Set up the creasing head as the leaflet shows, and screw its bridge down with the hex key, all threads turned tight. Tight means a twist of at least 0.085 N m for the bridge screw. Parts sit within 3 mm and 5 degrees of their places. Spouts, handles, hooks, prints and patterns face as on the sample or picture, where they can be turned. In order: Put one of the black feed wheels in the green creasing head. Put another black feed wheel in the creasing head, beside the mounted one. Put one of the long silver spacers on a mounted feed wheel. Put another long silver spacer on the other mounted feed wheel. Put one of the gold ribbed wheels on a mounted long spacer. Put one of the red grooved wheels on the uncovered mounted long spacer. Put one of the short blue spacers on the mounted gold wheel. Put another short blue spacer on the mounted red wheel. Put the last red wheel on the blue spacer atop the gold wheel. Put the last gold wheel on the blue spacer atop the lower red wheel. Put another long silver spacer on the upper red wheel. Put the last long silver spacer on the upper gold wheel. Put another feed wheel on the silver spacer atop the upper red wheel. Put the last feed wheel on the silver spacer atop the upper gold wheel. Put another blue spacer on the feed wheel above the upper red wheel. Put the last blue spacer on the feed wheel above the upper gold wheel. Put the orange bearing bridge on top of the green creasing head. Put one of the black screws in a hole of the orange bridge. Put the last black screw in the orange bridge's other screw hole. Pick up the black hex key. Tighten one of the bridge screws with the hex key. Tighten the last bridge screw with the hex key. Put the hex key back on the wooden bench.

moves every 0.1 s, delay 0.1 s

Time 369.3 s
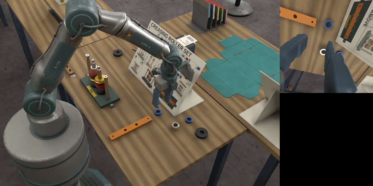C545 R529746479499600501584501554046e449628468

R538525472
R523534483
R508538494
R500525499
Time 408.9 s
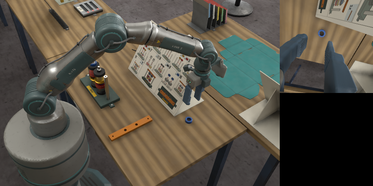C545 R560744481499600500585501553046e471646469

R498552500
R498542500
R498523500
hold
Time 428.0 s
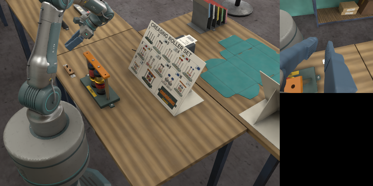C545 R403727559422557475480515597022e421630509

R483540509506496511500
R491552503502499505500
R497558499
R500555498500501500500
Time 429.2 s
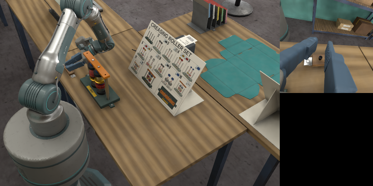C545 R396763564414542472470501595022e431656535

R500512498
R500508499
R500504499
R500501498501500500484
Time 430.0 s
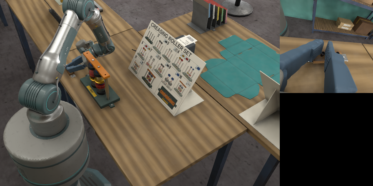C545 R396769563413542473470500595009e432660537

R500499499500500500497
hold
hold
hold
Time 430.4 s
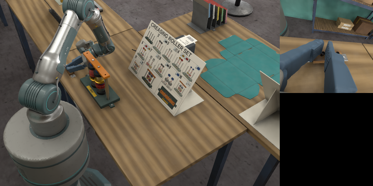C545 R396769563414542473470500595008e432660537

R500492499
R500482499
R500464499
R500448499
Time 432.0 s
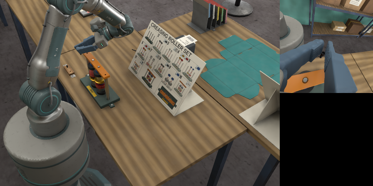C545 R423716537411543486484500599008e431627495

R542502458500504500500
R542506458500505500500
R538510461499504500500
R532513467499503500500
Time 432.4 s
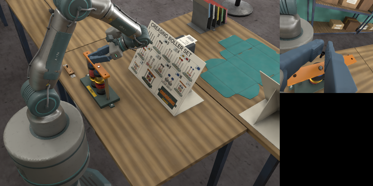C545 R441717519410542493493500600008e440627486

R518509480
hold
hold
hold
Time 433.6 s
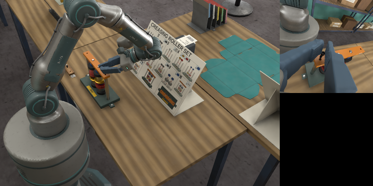C545 R452722510410543499495493600008e447630482

R499503500
R498504500
R498504500
R498504500
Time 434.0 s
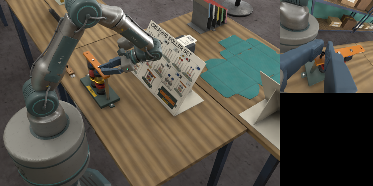C545 R452723510410543499495492600008e448630482

R499505499
R499505499
R499504500
R498503500
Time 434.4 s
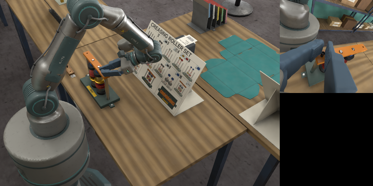C545 R452726510410543499495492600008e449631483

hold
R499499500
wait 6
R498498499
R498498499500501499500
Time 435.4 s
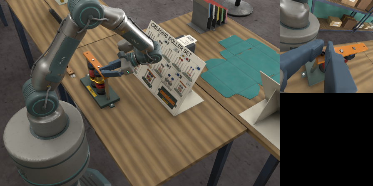C545 R452727510410543499495492600008e450632483

R498499500500500500500
R498498500500500500500
hold
hold
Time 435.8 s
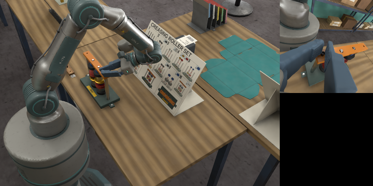C545 R452727510410544500496492600008e449631483

hold
hold
hold
R498498500
R498497501
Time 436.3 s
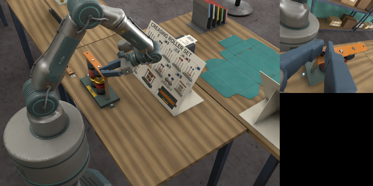C545 R452726510410544500496492600008e449631483

R498497500501500500500
R498498499
R499499498
hold
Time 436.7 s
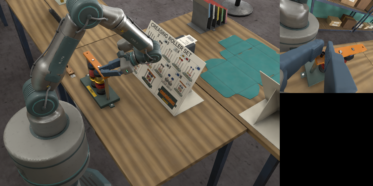C545 R452726510410544500496491600008e449631483

R499500499
R498502500
hold
R499499500
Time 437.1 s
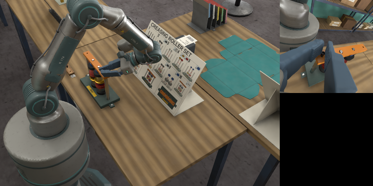C545 R452726509410543500496491600008e449631482

hold
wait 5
R498498500499500500500
R498497500
R498498501
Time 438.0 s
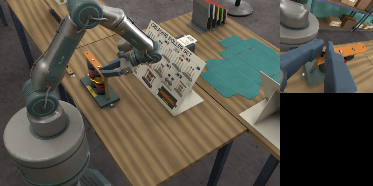C545 R452726509410543500496492600008e449631482

R498499501
R498499501
R498500500
R499502500
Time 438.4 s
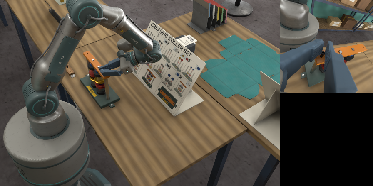C545 R452725510410543500496492600008e449631483

R499504500
R499499500
hold
hold
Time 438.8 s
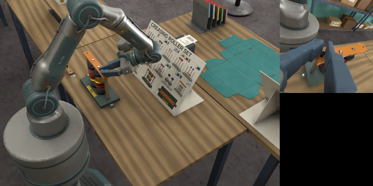C545 R452726510410543500496492600008e449631483

hold
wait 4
R499498500
R500497500
R500498499
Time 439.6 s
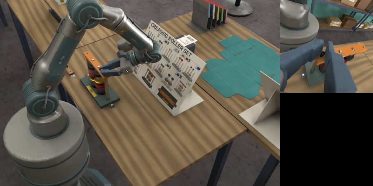C545 R452726510410543500496492600008e449631483

R500499499
hold
R499501500
R498503499
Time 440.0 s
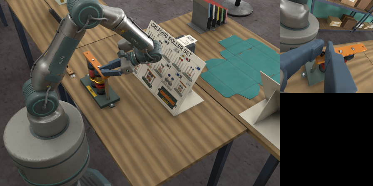C545 R452725510410543500496492600008e449631483

R499504499
hold
R499499500
hold
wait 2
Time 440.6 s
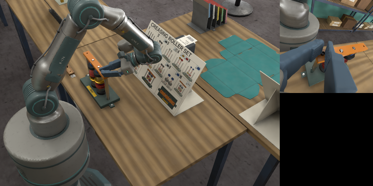C545 R452727510410543500496492600008e450632483

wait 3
R499498499501500499500
hold
R499499500500500500500
R499498499
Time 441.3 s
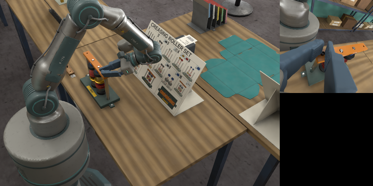C545 R452727510410544500496491600008e449631483

hold
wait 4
R498497499
R497496499
hold
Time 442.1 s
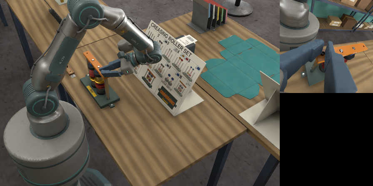C545 R452727510410544500496491600008e449631483

R499499500
R499500500
hold
hold
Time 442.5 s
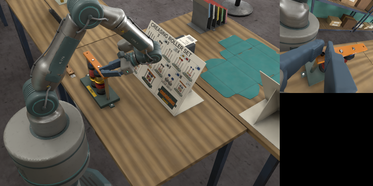C545 R452726510410544500496491600007e449631483

hold
hold
hold
R499499500
R499498501
R499498502
R499499500
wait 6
R499498501
R499497502
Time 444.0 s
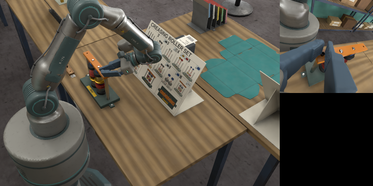C545 R452726510410543500496492600008e449631483

R499499500
R498498500
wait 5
R498497499
R497496499
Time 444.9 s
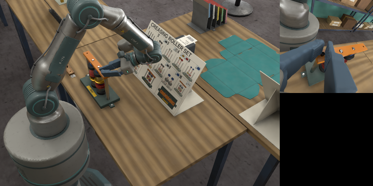C545 R452726510410544500496491600007e449631483

R498499500
R498499500
hold
hold
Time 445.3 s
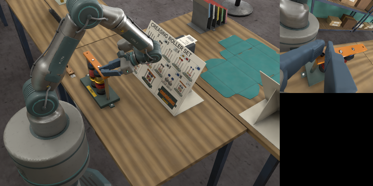C545 R452726510410544500496491600006e449631482

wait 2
R498499500
R497498500
R497497501
R498497501
R499499500500500500505
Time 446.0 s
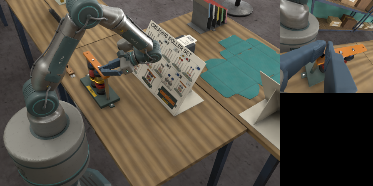C545 R452725510410544500496492600002e448631482

hold
hold
hold
hold
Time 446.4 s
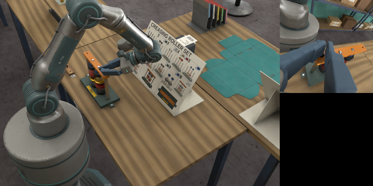C545 R452725510410543500496492600004e448631482

hold
R499499500500499500512
R499498500
hold
hold
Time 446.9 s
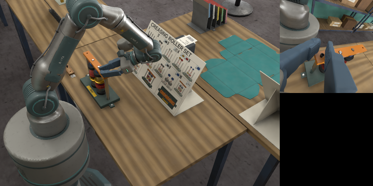C545 R452725510410543499495492600016e448631483

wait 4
R498500500
hold
hold
hold
R499497501
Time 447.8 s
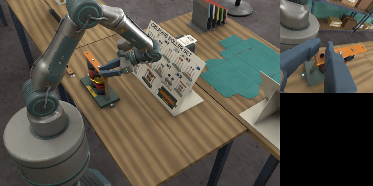C545 R452725510410543499495492600016e448631483

R497495504500500500506
R487490512499498500500
R476485522499495500500
R465491532499492499500
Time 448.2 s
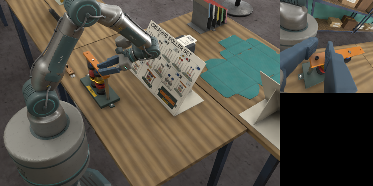C545 R448722513410543497493492599022e446630484

R459500539498490499500
R457505542498490499500
R457505542499490500500
R457505541499490500500
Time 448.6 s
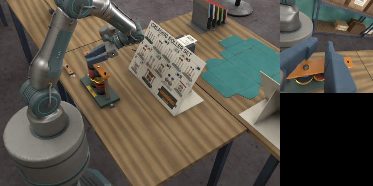C545 R431722530412544482477495597022e438629494

R457506541499491500500
R457506541499491500500
R457505541498491500500
R457505541498491500500
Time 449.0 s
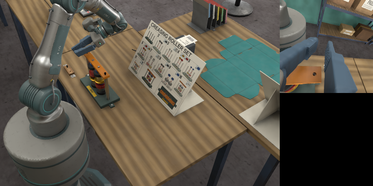C545 R413725548416544467462498593022e430633508

R458507541499491501500
R461510537499490501500
R466516533499491501500
R476529523499495500500
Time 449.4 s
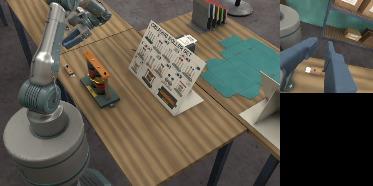C545 R395729565423542453448500585022e422641524

R486541513
R494552505
R498557501
R500553499
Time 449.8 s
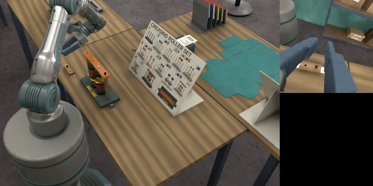C545 R390748571424542450446501584022e420653537

R501542498501500500500
R500523498
R500507498
hold
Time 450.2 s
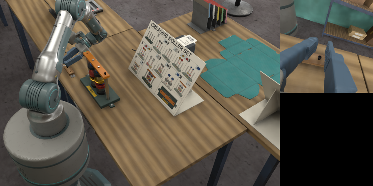C545 R390763571424541450445500584022e422665544

hold
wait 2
R501498499
hold
hold
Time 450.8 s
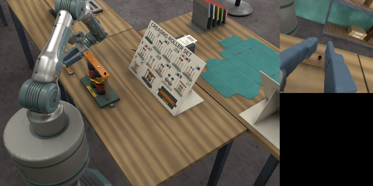C545 R390763571424542450446500584022e422664544

hold
R500505498
R500512498
R500512499
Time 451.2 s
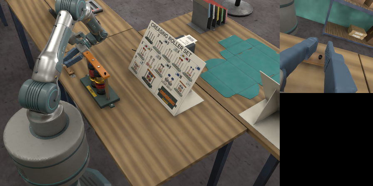C545 R390765571424542450446500584022e422665544

R500508499
R500504499
R500501498500500500485
hold
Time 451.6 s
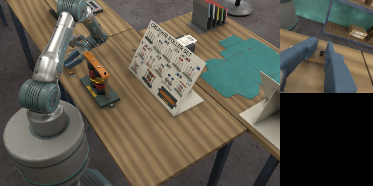C545 R390769571424542450446500584022e423668546

hold
hold
R500499499
hold
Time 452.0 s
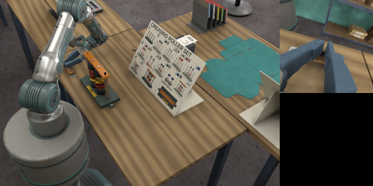C545 R390768571424542450446501584008e423668546

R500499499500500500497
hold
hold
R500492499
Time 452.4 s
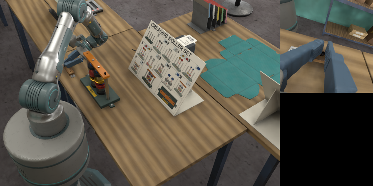C545 R390769571424542450446501584008e423668546

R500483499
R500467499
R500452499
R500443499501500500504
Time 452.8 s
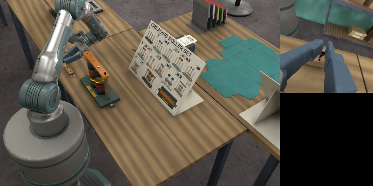C545 R390759571424542450446501584008e422663543

R501442498
R505445496500501501500
R511450492499503501500
R523460485499510500500
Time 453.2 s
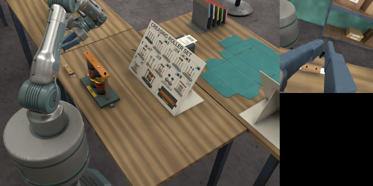C545 R392735570423543452447500585008e419649533

R535470478500516499500
R542477473500519500500
R544479472500520500500
R545480472500519500500
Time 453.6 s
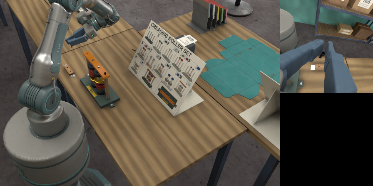C545 R407723561414543472469500595008e426637517

R543482473500518500500
R532495479500513501500
R520507487500508501500
R508509495499503500500
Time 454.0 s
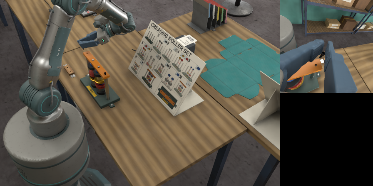C545 R423719551409542494493500600008e433630502

hold
R499500499500500499500
hold
R500499499501500500500
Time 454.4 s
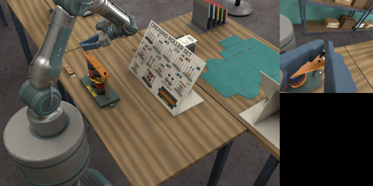C545 R425720550409542495495500600008e435631501

R502500499504500500500
R504501499508500499500
R504501498509500499500
R501500498505500499500
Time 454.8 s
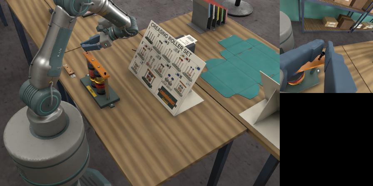C545 R426721550410543499495493600008e436631500

R499501499
R499503499
R499505499
R500505498
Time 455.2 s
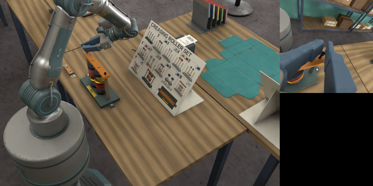C545 R426722550410543500495490599008e436630500

R499504498
R499504499
R499504499
R500504499
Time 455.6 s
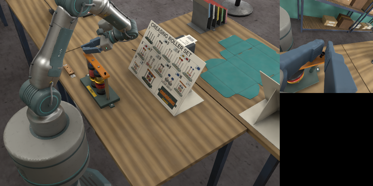C545 R426725550410543500495490599008e437631501

R500503499
hold
hold
hold
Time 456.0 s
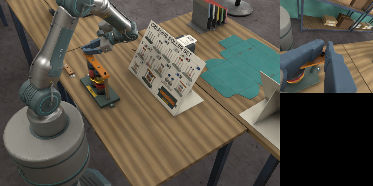C545 R426726550410543500495490599008e437632501

R499498500501500500510
R499498500501500500508
hold
hold
